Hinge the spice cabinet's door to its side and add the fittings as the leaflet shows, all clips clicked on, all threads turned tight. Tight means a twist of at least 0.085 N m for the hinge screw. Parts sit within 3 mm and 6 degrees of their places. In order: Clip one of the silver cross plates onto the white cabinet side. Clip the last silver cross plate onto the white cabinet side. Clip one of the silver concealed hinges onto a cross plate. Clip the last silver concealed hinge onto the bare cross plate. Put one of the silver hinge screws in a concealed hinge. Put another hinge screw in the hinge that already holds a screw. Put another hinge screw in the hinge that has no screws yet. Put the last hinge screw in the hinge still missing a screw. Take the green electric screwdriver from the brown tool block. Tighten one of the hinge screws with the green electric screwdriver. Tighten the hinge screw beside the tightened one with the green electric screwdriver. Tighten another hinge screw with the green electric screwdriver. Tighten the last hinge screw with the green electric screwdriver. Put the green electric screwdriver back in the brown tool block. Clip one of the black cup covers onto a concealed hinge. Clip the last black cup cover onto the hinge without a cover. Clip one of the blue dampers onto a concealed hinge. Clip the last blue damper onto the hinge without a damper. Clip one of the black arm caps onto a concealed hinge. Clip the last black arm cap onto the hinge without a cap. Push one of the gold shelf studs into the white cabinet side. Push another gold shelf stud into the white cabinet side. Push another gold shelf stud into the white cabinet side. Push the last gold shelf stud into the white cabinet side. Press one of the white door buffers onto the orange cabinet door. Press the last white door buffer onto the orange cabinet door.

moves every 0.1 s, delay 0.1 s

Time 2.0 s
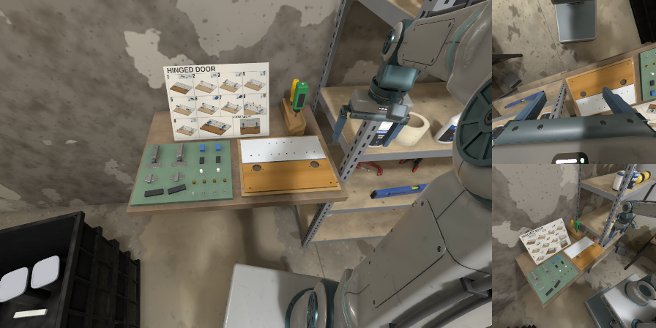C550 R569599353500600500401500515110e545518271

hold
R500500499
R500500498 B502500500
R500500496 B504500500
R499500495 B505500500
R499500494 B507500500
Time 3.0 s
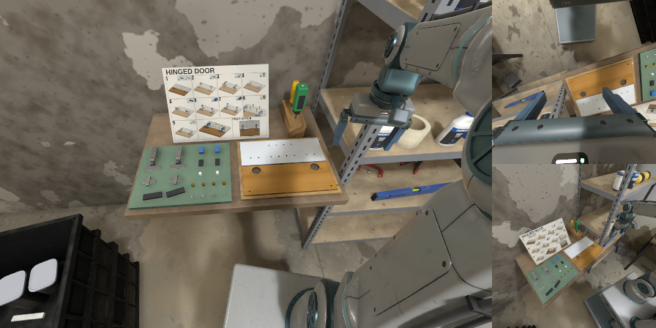C550 R569599349500600500401500515110e544517267

R497500487 B514500500
R497500485 B515500500
R498500484 B516500500
R498500484 B517500500
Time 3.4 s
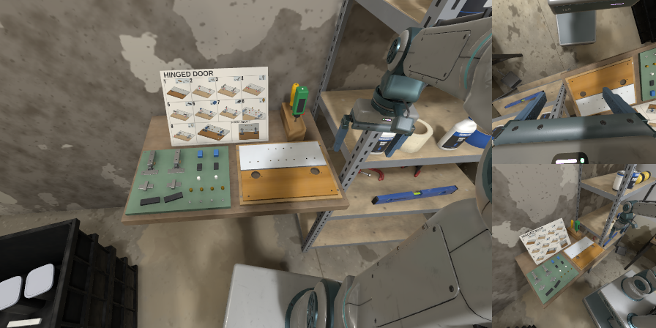C550 R568599343500600501401500515110e543517262

R497500483 B517500500
R497500483 B518500500
R497500483 B518500500
R497499483 B518500500
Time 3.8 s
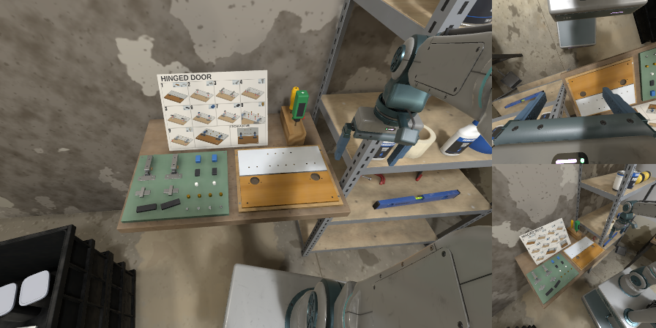C550 R567599336500600501401500515110e541517256

R497499483 B517500500
R497500483 B517500500
R498500484 B516500500
R498500485 B516500500
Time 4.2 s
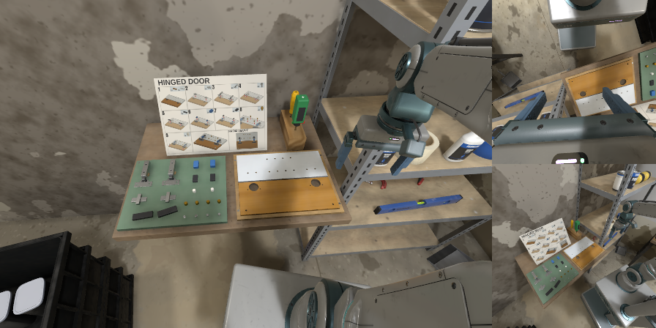C550 R566599329500600501401500515110e539518249

R498500485 B515500500
R497500486 B514500501
R498500488 B512500501
R498500489 B511500500
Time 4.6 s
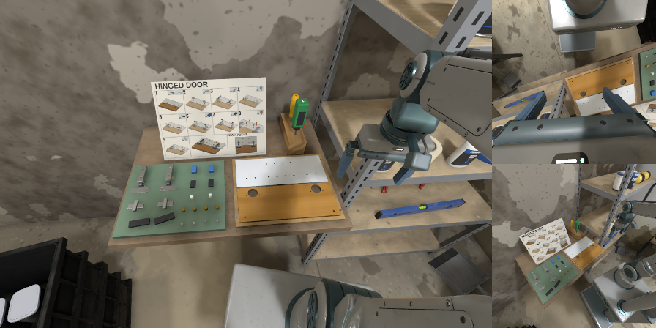C550 R565599323500600500401500515110e538518242

R499500490 B510500500
R499500492 B508500500
R499500494 B506500500
R499500495 B505500500
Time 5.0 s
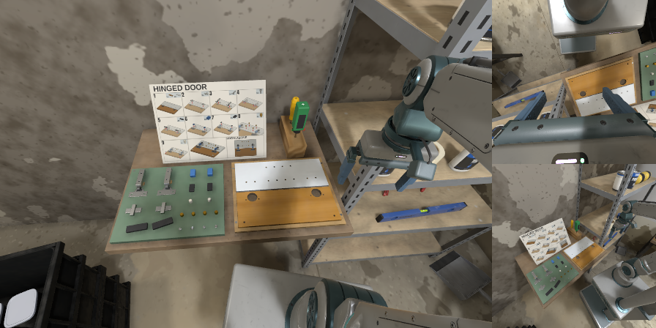C550 R564599319500600500401500515110e536519238

R499500497
R500500499
hold
hold
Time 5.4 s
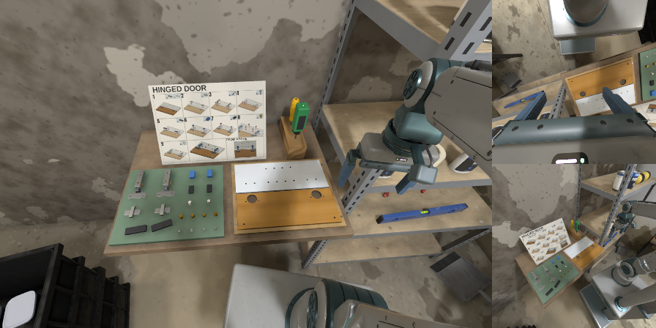C550 R564599318500600500401500515110e536520237

hold
R488505502500499500460
R475510504500499500460
R461516507500498500460
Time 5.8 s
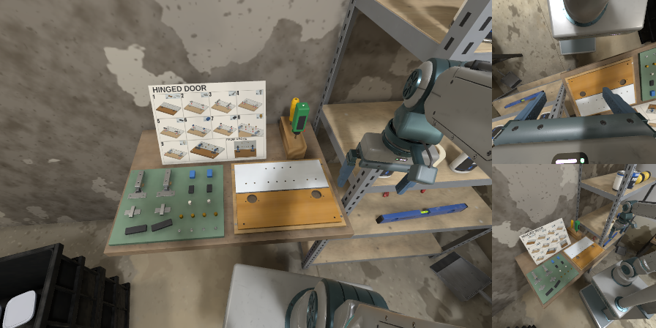C550 R563600318500600500401500514110e536520237

R454520509500498500460
R449522509500497500462
R448522509
R448521509500497501500
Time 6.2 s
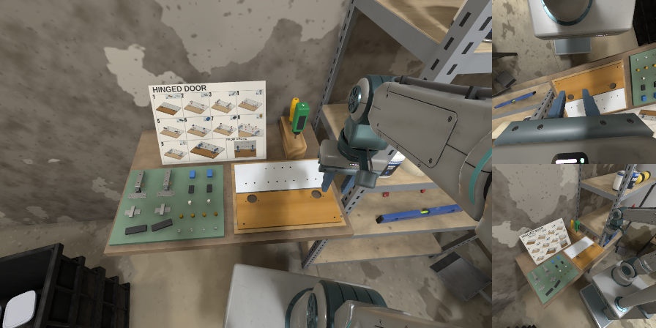C550 R545607321501600500401501512032e536519239

R448521510
R448522510500497501500
R447522510
R447522510501497500500
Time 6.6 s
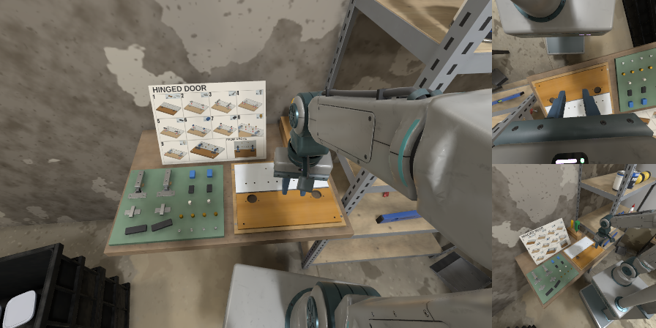C550 R524616325500600500400500508032e537518248

R447522510501497500500
R448522510
R448522510500498501500
R448522510500497501500
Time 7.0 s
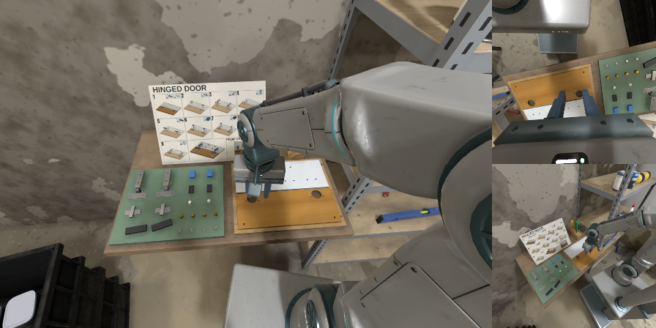C550 R503625328501600500400501505032e537517264

R447522510501497501500
R447522510501497501500
R448522510
R448522510500498500500
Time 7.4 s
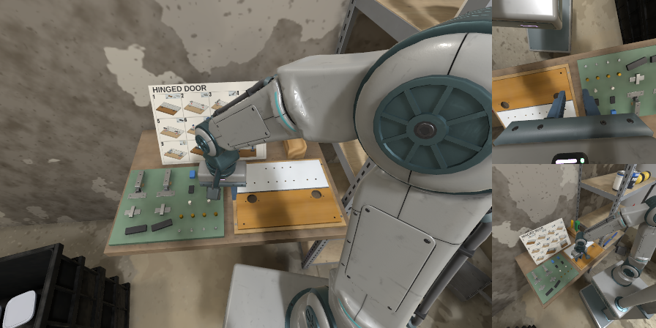C550 R482634332500600500400500501032e532521284

R448522510500497500500
R448522510
R449522510501497501500
R449522510501497501500
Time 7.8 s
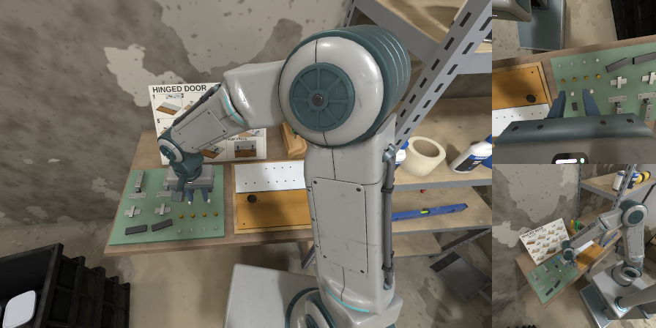C550 R461643335501600500400501497032e520529301

R449523510501497500500
R450526509500497500500
R453528509500497500500
R463530508
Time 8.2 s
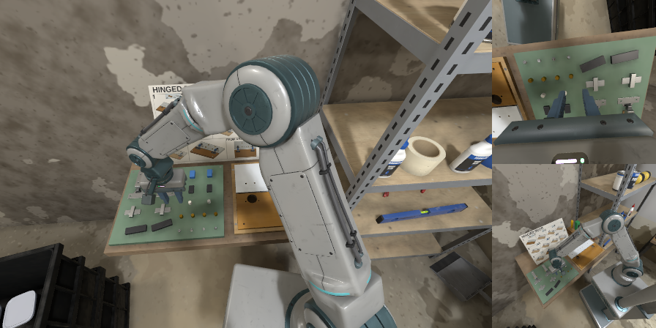C550 R440652339501600500400501493032e505541311

R473529505501499501500
R486522503
R495512502
R500505501
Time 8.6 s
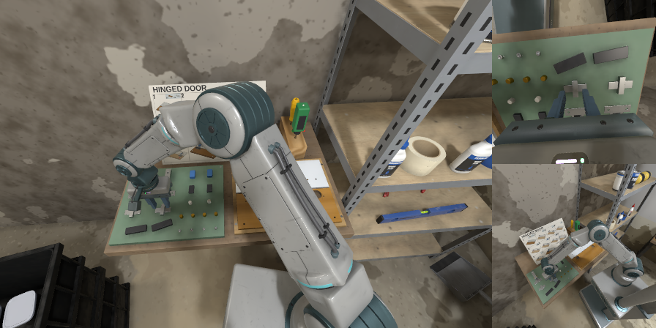C550 R428663341500600500400500491032e494552316

hold
hold
hold
hold
hold
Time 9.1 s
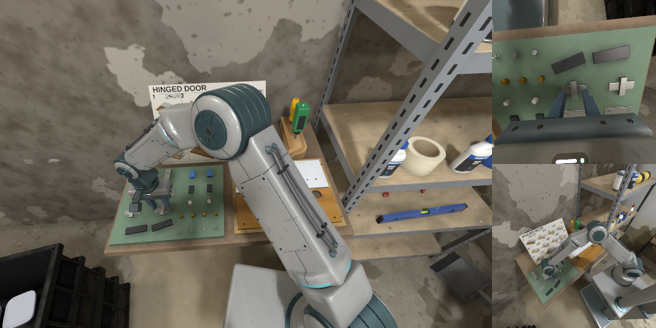C550 R428665341500600500400500491032e493553317

R501505499
R501510498
R501512498
R500509500
R500505500
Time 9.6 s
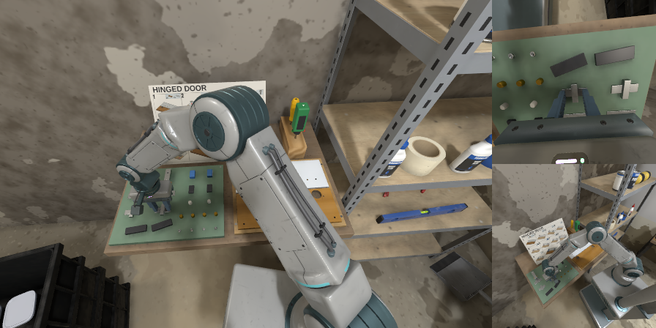C550 R428668340500600500400500492032e492554317

hold
hold
R500502500499500500468
hold
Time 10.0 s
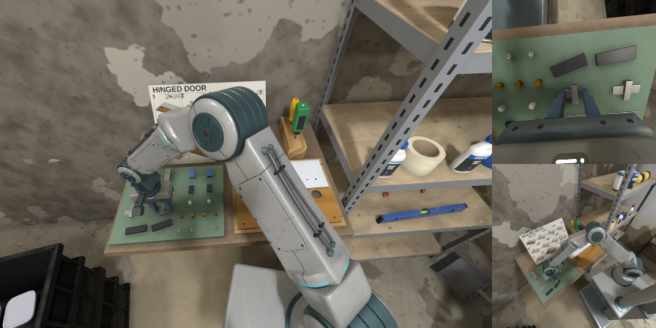C550 R428669341500600500400500492032e492555317

hold
R500500500500500500503
hold
hold
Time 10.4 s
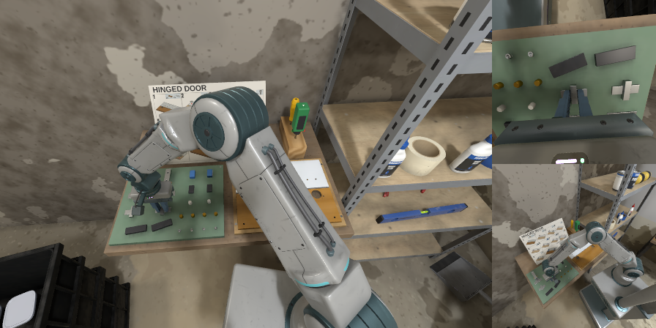C550 R428669340499600499400499491014e492555318

hold
hold
R501500500500500500486
hold
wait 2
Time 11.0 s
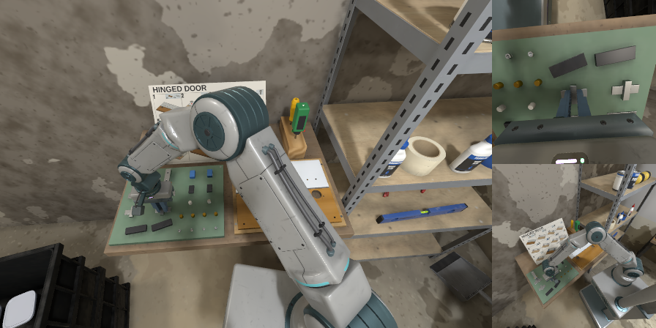C550 R428669340499600499400499491011e493555318

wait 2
R500491500
R503481501
R514469504
R528465507
R543472510
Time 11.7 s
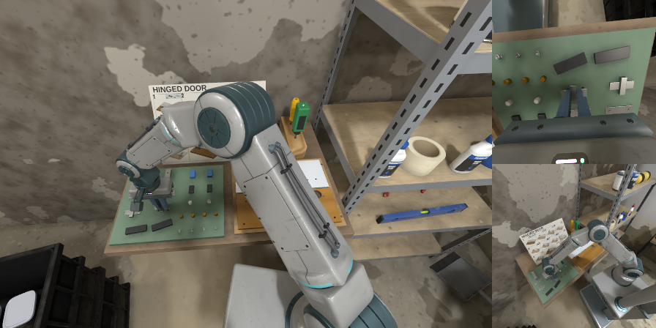C550 R430662341499600500400499492011e496550316

R552485512
R557495513
R558499513
R558499513
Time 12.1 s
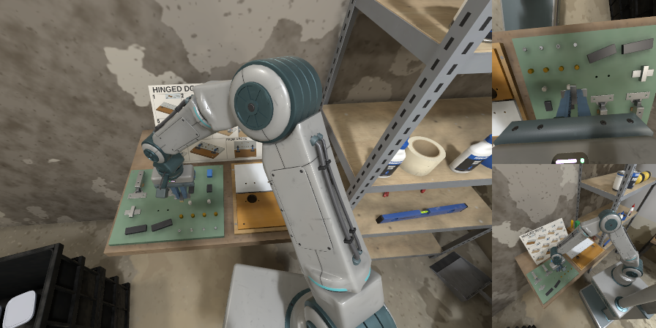C550 R446655345499600500400499491011e510540314

R558500514
R558500514e533490499
R558500513e533492498
R557500513
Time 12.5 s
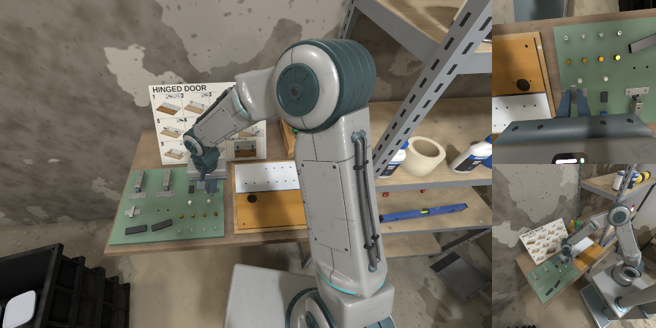C550 R472655352499600500400499491011e523535313

R557499513
R558499514
R558500514
R558500513
